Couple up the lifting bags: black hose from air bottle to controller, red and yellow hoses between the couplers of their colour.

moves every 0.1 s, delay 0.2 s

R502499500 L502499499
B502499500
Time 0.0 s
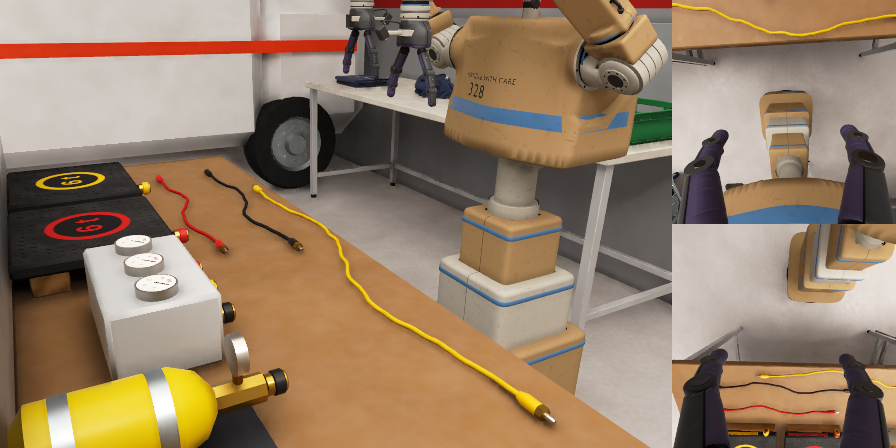C520 R517534624500600500547500412126t500426646i500574647e536462676 L541539556500600500453500588126t500575646i500426647e592468531

B507495500
B513490500
B519486501
R499499500 B525482501
B531478501
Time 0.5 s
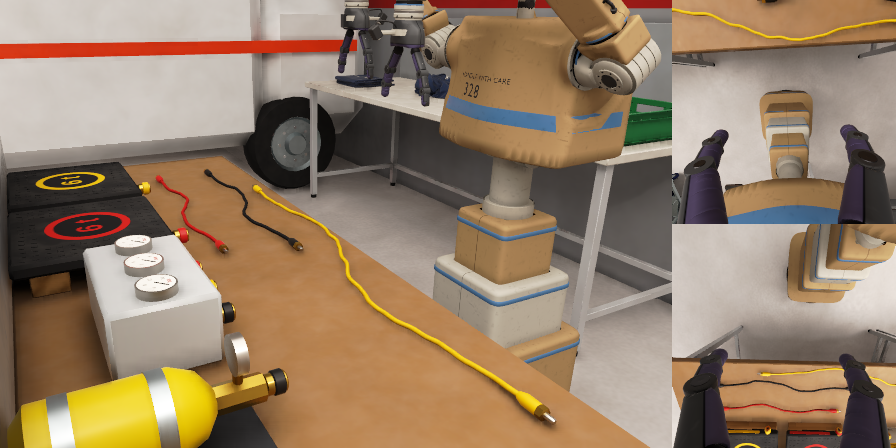C520 R512534625500600500547500412126t500426646i500574647e532463677 L536539556500600500453500588126t500575646i500426647e588468532

B536474501
B539472501
B542470502
B544468502
L501499500 B544468501
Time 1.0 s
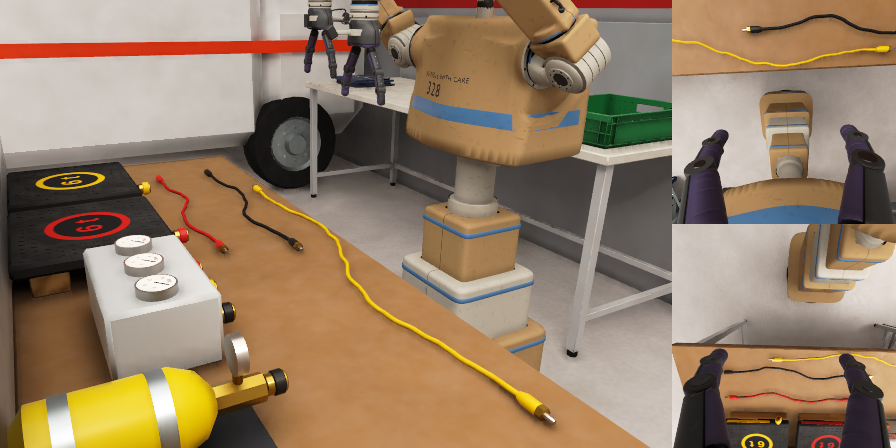C520 R488534628501600500547500412126t500426646i500574647e511463679 L513539559500600500452500588126t500575646i500426647e567468535

B544469501
B542470501
B540471501
B535475501
B531478501
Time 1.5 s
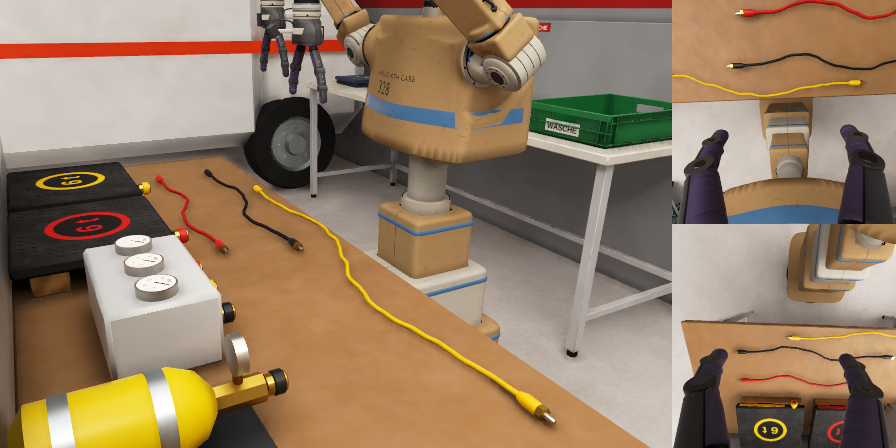C520 R459534631501600500548500412126t500426646i500574647e481462683 L484539563500600500452500588126t500575646i500426647e538468538

B526481501
B520485501
B514490501
B507495500
hold
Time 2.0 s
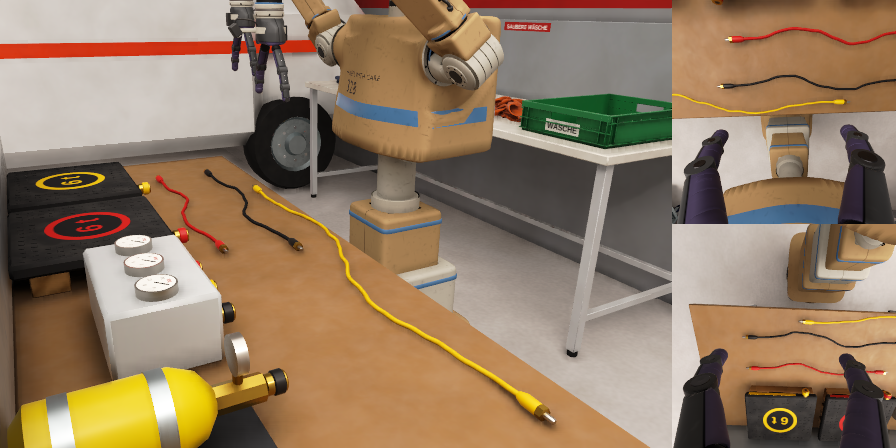C520 R441534633501600500548500412126t500426646i500574647e462462685 L466539565500600500452500588126t500575646i500426647e519467540

hold
hold
hold
hold
hold
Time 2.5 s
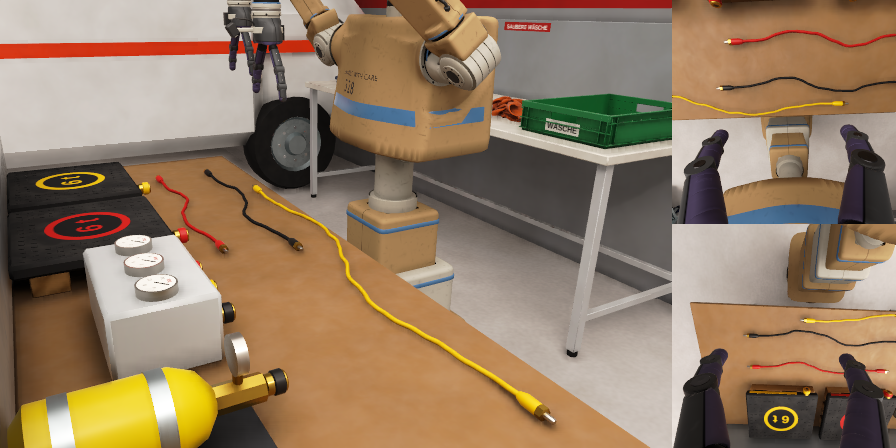C520 R441533633500600500548500412126t500426646i500574647e459462685 L466539565500600500452500588126t500575646i500426647e517468541

hold
R501501500501498500500t500506500i500493500 L503501498500498500500t500493500i500507500
R499504500501496500500t500512500i500488500 L503504495499496501500t500488500i500512500
R497508500502492500500t500511500i500489500 L503508492498492501500t500489500i500511500e501500495
R495512501503489499500t500509499i500490499 L505511490497488501500t500491500i500511500e502499495
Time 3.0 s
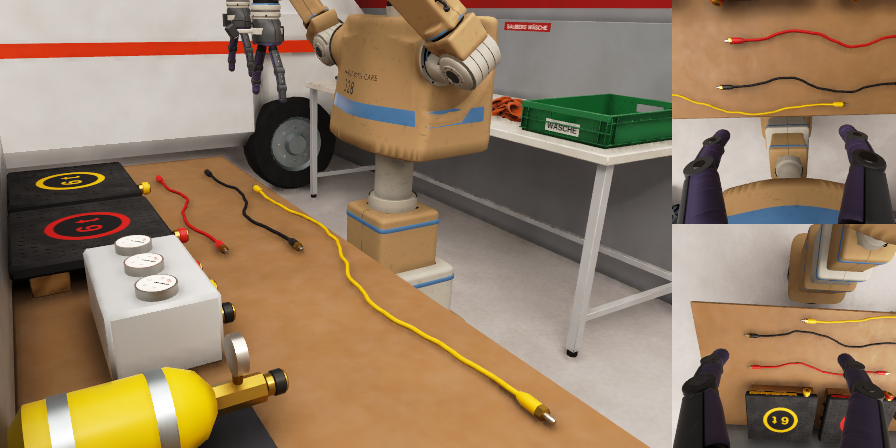C520 R440534633501600501549500413126t500427646i500572647e459463685 L465540565500600500451500587126t500573646i500428647e517468540

R493516502503486499500t500507500i500489500 L506514487496486501500t500493500i500511500e500501492
R492518503503484499500t500506500i500489500 L506516486497484501500t500495500i500511500e496504489
R492520503504483499500t500506500i500488500 L506517485496483501500t500495500i500511500
R492519502504483500500t500506500i500489500 L506517485496483501500t500494500i500511500
R492518502504484500500t500507500i500489500 L506517485496483502500t500493500i500511500e496507492
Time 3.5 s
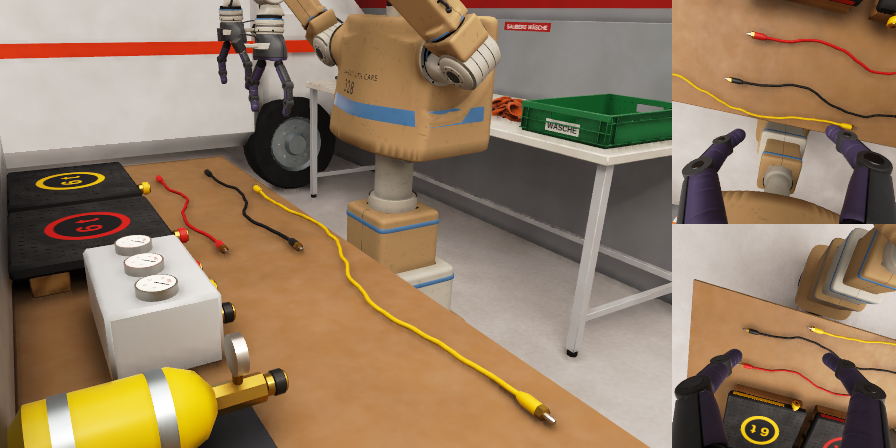C520 R435543634502600507570503429092t500444646i500552647e455464681 L467548558500600493429504571092t500557646i500448647e517468535

R493518502504484499500t500508500i500490500 L507517485496483502500t500492500i500511500e497505495
R492519503504483499500t500508500i500495500 L507517485496483501500t500492500i500505500e495506496
R492519503504483500500t500508500i500496500 L506518484496483501500t500492500i500504500
R492519502503483500500t500508500 L505518484495483501500t500492500
R492519502503483499500t500498500i500497500 L506517485495483501500t500497500i500501500
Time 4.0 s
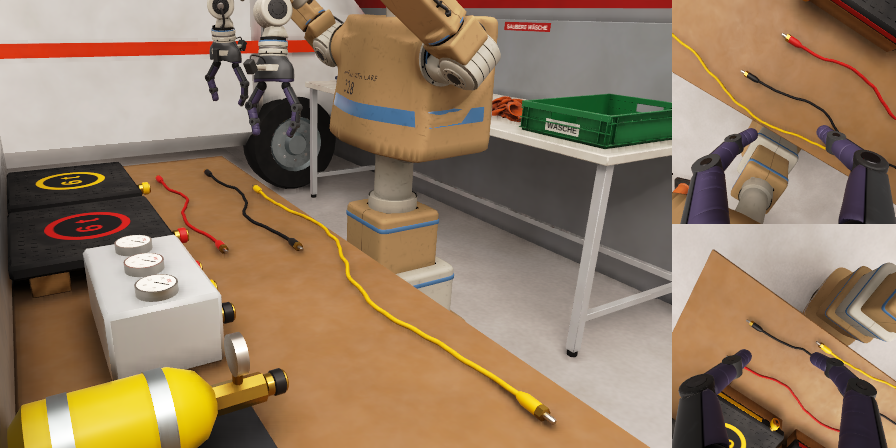C520 R430555636501599515589506455067t500455646i500538647e450468675 L470558549501599486410507544068t500545646i500461647e515472531

R492519503504483499500t500507499i500484497 L507517485496483502500t500494499i500515497
R492519502504483500500t500504500i500499500 L506518485496483502500t500497500i500501500e494509496
R492519502504483500500t500512499i500488498 L506518485496483501500t500488498i500514497e494507501
R492519502504484500500t500501500i500508501e488514490 L506517485496483501500t500499500i500494501e493509500
R492519502504484500500t500498500 L506517485496483501500t500502500
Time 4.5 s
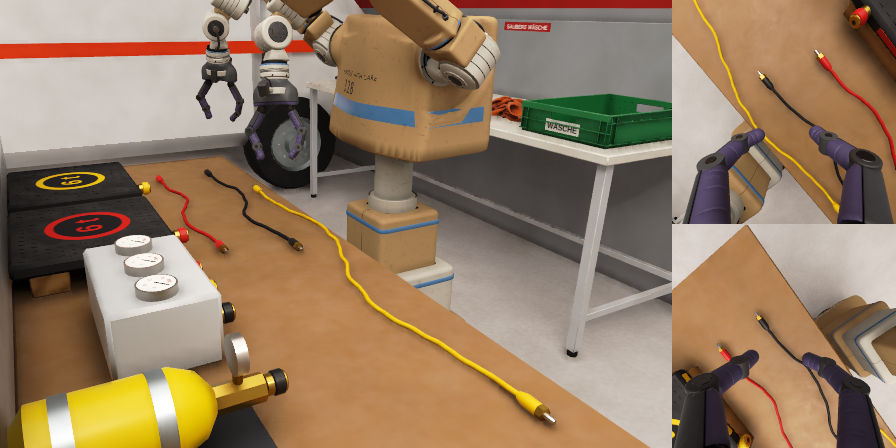C520 R425566638497598522599506487050t500463646i500530646e445472669 L472569541505598478401507512052t500537646i500469646e511477527

R492519503504483499500 L505517484496482501500
R492518502503483499500e490515492 L505517484496483502500
R492518502503483500500e489518494 L506517485495483502500i500498500
R493518503504484500500 L506517485495483501500
R493519503504484500500 L506517485496483501500
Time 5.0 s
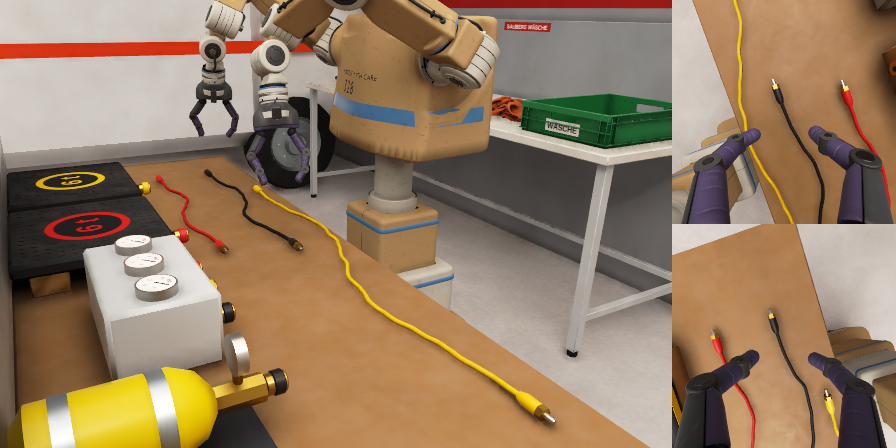C520 R419578639491596527598504519057t500463646i500536647e440479664 L475579532511596474403505478056t500537646i500465647e508483525

R493517502503485500500 L505515487497485501500
R495513502503487499500e493513496 L505513488497488501500
R497509502502491500500e493513498 L504508492497492501500
R499504501501495500500e495509500 L502504496499495501500
R500502500 L502502498
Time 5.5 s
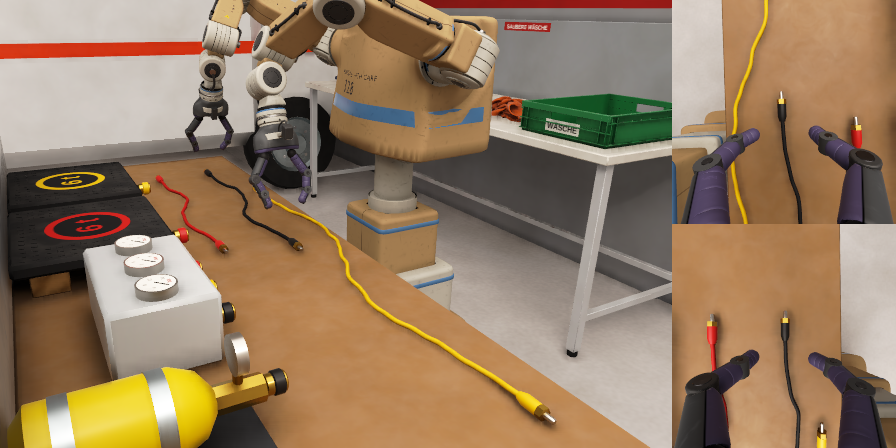C520 R415587641485594530589500545057t500463646i500536647e436487660 L477588525517594471413501452057t500537646i500464647e504491522

R501500500500499501500 L502500498500499500500
hold
R501498500500500500500
L502499500
hold
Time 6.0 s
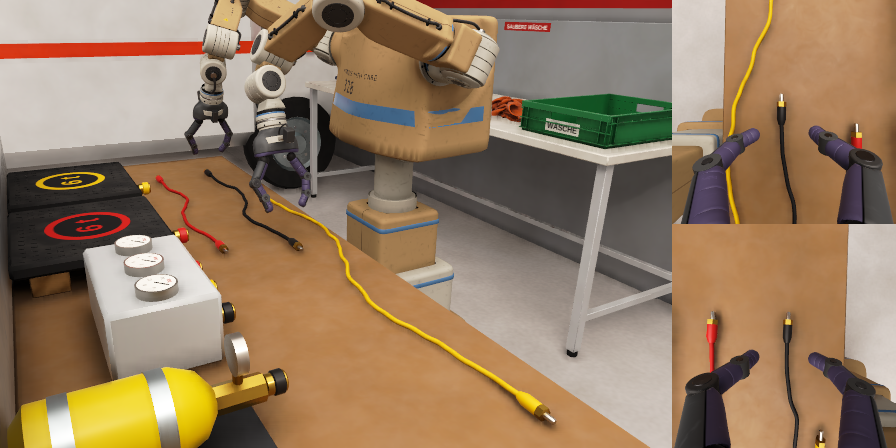C520 R414589641483594530587500549057t500463646i500536647e435489661 L477589524518594471414500448057t500537646i500464647e504492522

hold
hold
R503498499
R503497499 L503498499
hold
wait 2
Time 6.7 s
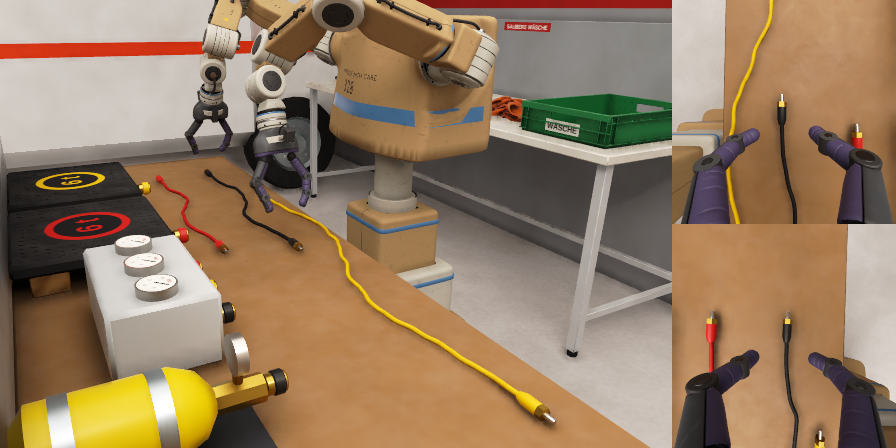C520 R414589641484594530587500548057t500463646i500536647e435489661 L477589524518594471414500448057t500537646i500464647e504492522

R500504503t500511500i500489500 L503505499t500489500i500511500
R499512508t500512500i500488500 L505513497499501500500t500488500i500512500
R498521512t500508500i500492500 L507522494499502500500t500495500i500504500
R497527515t500508498i500488497e490526510 L508527493500503501500t500492498i500513497
R497526513t500504500i500495500e490528510 L508526493t500496500i500505500
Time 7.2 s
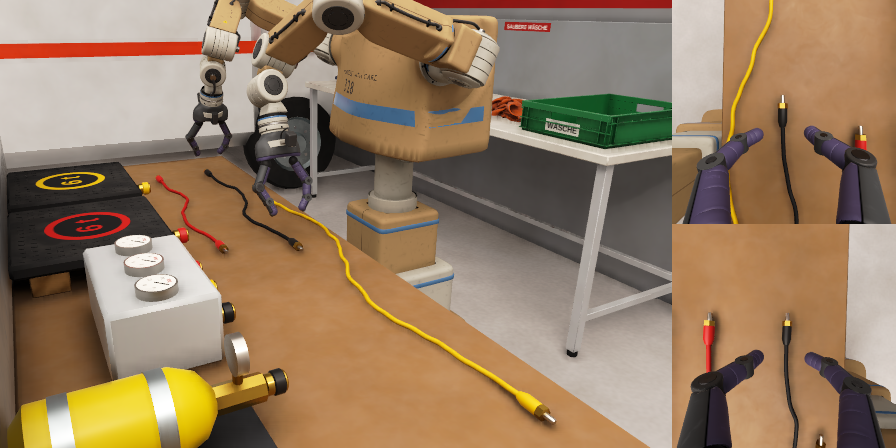C520 R414591642484594530587500548042t500471646i500530647e434491662 L478592523518594470414500449042t500529646i500471647e504494521

R497520510t500511497i500484495e494519505 L507520495t500488497i500517495
R499514507t500500501i500501501e496514503 L505515496500501500500t500499501i500500501
R499511504e497512502 L504512495t500490497i500515495
R500508503e497513501 L503508497t500504502i500494503
R501505502e498509501 L503505498i500494502
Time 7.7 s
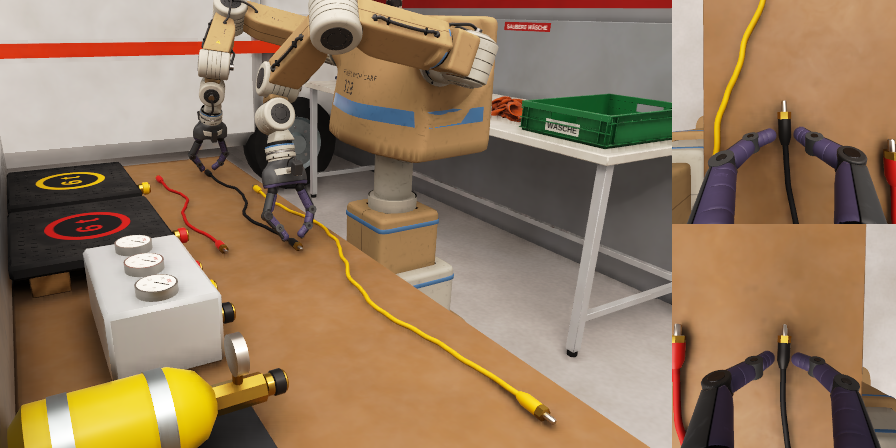C520 R411604649484594530587500548018t500481644i500516644e430501666 L481604520517594469413500452018t500519644i500484644e502502518

Re499505499 L502502499t500507502i500489503
Lt500503501i500495501
R501499499 Lt500503501i500496501
hold
Lt500503501i500496501
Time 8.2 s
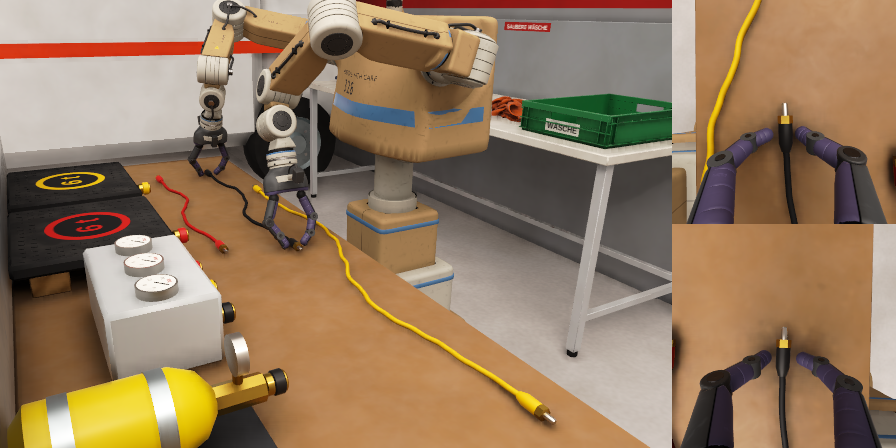C520 R411607650484594530587500548028t500477646i500522646e429505667 L482607519517594469412500452025t500521646i500480646e502504517

R501499500
R501500500t500504500i500496500 Lt500497501i500502501
Li500503501
Rt500504500 Lt500495500i500504500
Rt500505500i500496500 Lt500494500i500505500
Ri500496500 Lt500494500i500505500
Rt500505500i500496500 Lt500494500i500505500
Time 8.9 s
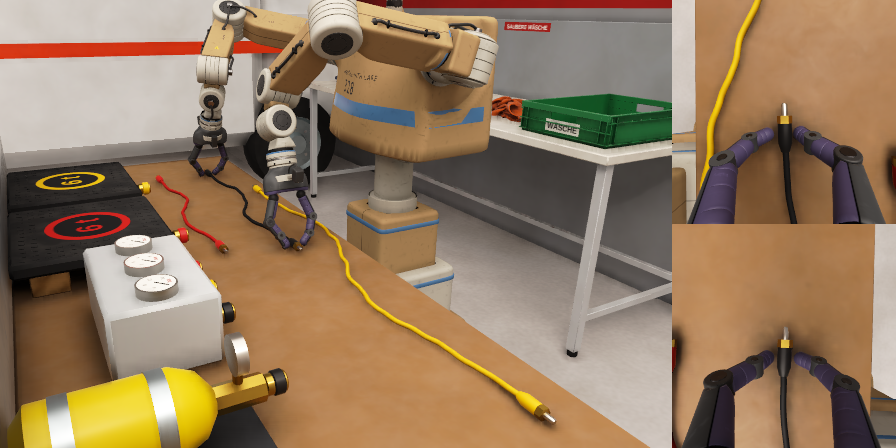C520 R411607649483594530587500549022t500481646i500519646e429505667 L482607519516594469412499452021t500518646i500481647e502504517

Rt500505500i500496500 Lt500494500i500505500
Rt500505500i500496500 Lt500493497i500509497
Rt500505498i500492497 Lt500481490i500527486
Rt500518491i500474487 Lt500470482i500541472
Rt500529483i500459473 Lt500468479i500545467
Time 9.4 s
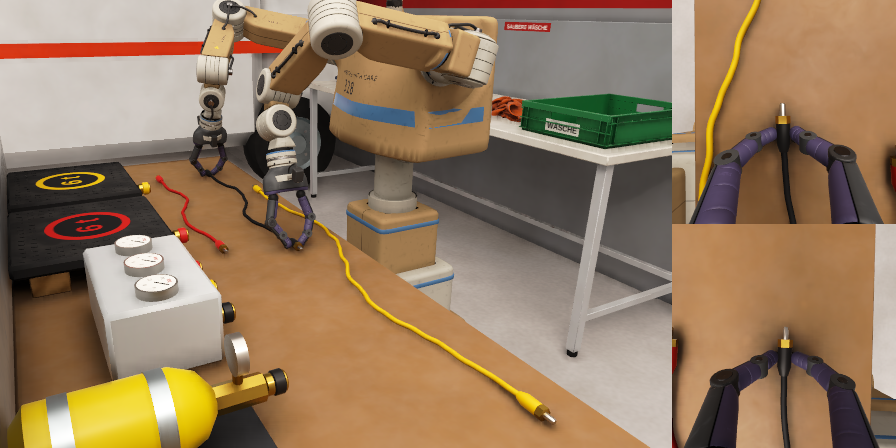C520 R411607649483594529587501549014t500485646i500516647e429505667 L482607519516594469412499452012t500514646i500485647e502504517

Rt500531480i500456468
R502498500t500531481 L502499500t500469480
R502493500i500457469 L502494500t500469481
R502486500t500528483i500459472 L502486500t500472483i500542471
R502474500t500523488i500465480 L502475500t500477488i500536479
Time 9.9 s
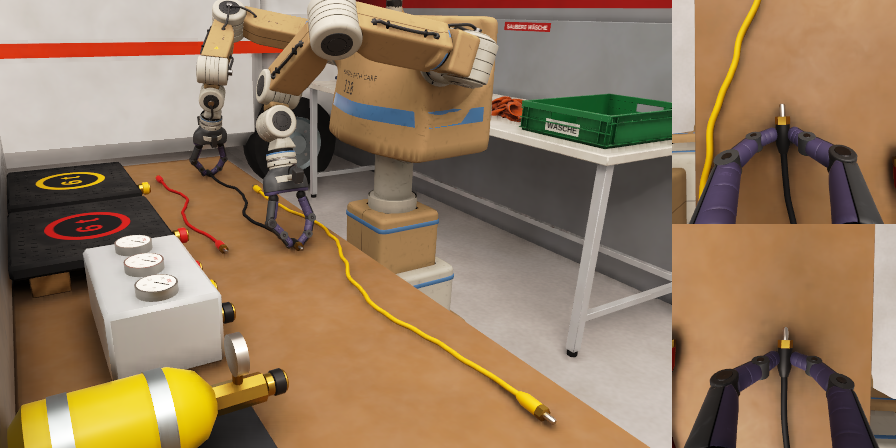C520 R411607650484594530587500549009t500488645i500514645e429505667 L482607519517594469412500452009t500512645i500486646e502504517

R502465500t500517492i500473486 L502466500t500483492i500528486
R501462500t500515493i500476488 L502463500t500486494i500523489
R501464500t500519491i500471485 L501464500t500484493i500526488e509476502
R501472500t500522489i500467481 L501472499t500480490i500530484e507481503
R502481500i500468482e505486497 L502482499t500485493i500523489e505489502
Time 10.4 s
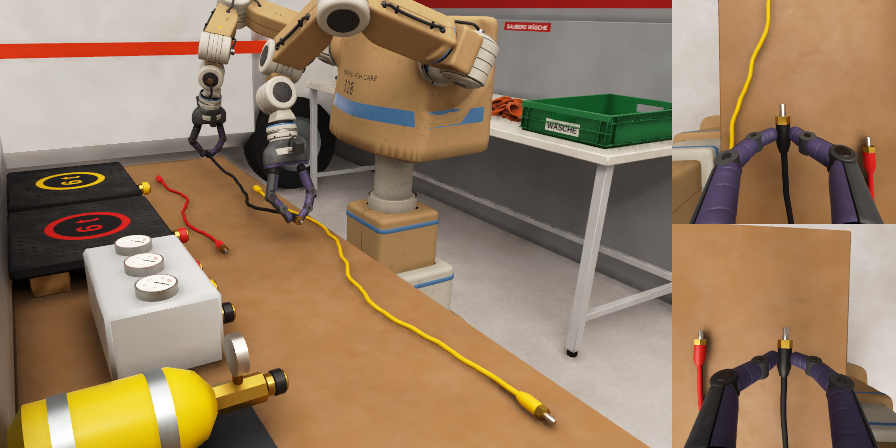C520 R411591650483594529587500549010t500487645i500514646e432496671 L482591519516594469412499452010t500513646i500486646e506494516

R502490500t500516493i500476488 L502491500e502495502
Rt500514494i500478490
hold
hold
B501502500
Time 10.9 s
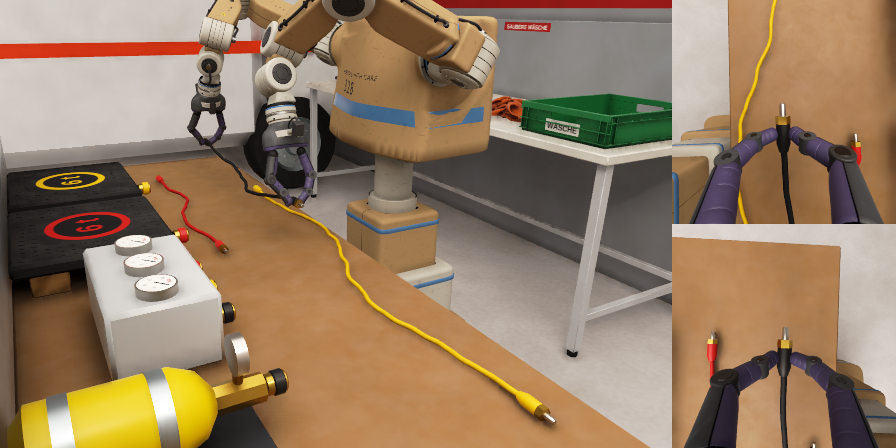C520 R411585650484594530587500548010t500487645i500514646e434490672 L482585519517594469412500452011t500513646i500486646e508488517

B502507500
B502514500
B504522500
B506530500
B507537499
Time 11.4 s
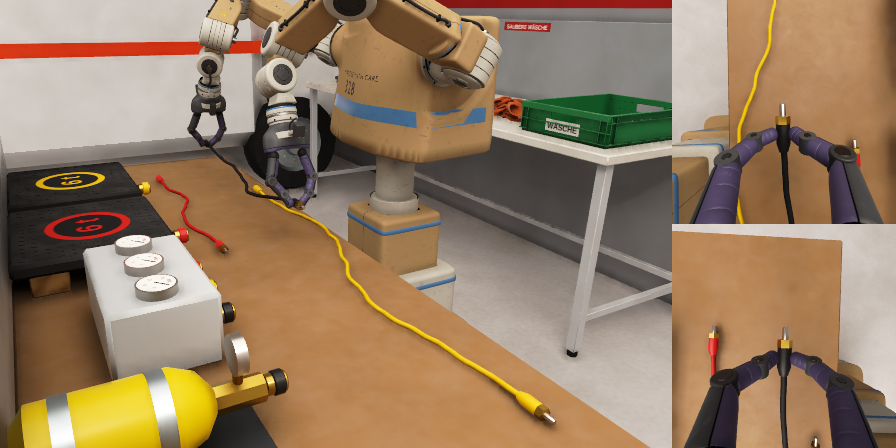C520 R412585646484594530587500548010t500487645i500514646e435490668 L483585515517594469412500452011t500513646i500486646e509488514

R501498499 B508543499
B509548500
B510555500
B511559500
B511562499
